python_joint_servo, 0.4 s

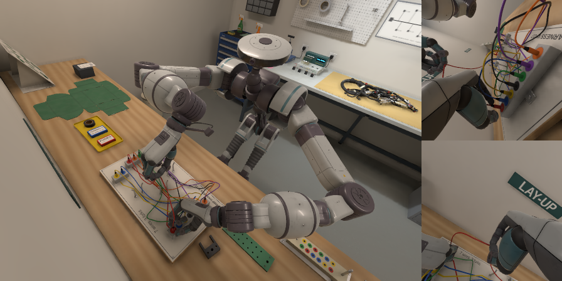R joints 131 22 -81 99 -125 91 -106, 803 81 253, 14 -1 -99, 99 0 14, 0, tips 24 51 134, 28 65 136, 9 56 78. L joints 98 59 -65 101 106 -37 -73, 825 192 81, 62 -21 -76, 1 97 -26, 7, tips 21 -39 153, 23 -78 155, 9 -54 87. Torso joints 353. Base. Camera 1007 428 777, -59 -45 -67, -67 73 11
right.servo_j([2.286, 0.379, -1.409, 1.730, -2.175, 1.580, -1.842])
right.gripper.move(0.000)
right.move_thumb(0.024, 0.051, 0.134)
right.move_index(0.028, 0.065, 0.136)
right.move_middle(0.009, 0.056, 0.078)
left.servo_j([1.712, 1.028, -1.136, 1.769, 1.846, -0.644, -1.270])
left.gripper.move(0.007)
left.move_thumb(0.021, -0.039, 0.153)
left.move_index(0.023, -0.078, 0.155)
left.move_middle(0.009, -0.054, 0.087)
torso.move(0.353)
base.move(0.000, 0.000, 0.000)

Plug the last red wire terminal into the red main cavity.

right.move_thumb(0.028, 0.073, 0.119)
right.move_index(0.033, 0.044, 0.121)
right.move_middle(0.009, 0.055, 0.079)
left.servo_j([1.822, 1.014, -1.177, 1.785, 1.759, -0.799, -1.121])
left.gripper.move(0.010)
left.move_thumb(0.021, -0.036, 0.153)
left.move_index(0.023, -0.080, 0.155)
left.move_middle(0.009, -0.055, 0.092)
